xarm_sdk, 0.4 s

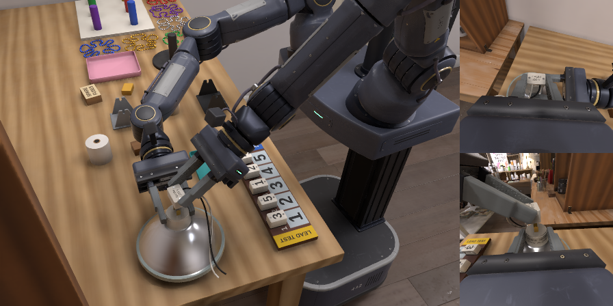R 625 238 103, 5 97 -24, 100 -5 0, 44. L 614 242 161, 81 3 -59, 6 -100 4, 37. Camera 740 721 697, -31 -67 -67, -91 42 1
right.set_servo_cartesian([625.5, 238.1, 103.5, 179.3, -76.0, 87.5])
right.set_gripper_position(340)
left.set_servo_cartesian([613.7, 241.9, 161.0, 176.0, -53.8, 6.8])
left.set_gripper_position(287)

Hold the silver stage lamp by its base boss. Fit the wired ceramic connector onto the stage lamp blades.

right.set_servo_cartesian([625.6, 238.3, 103.4, 179.9, -76.0, 87.0])
right.set_gripper_position(261)
left.set_servo_cartesian([618.8, 243.1, 154.1, 179.3, -54.3, 2.7])
left.set_gripper_position(213)
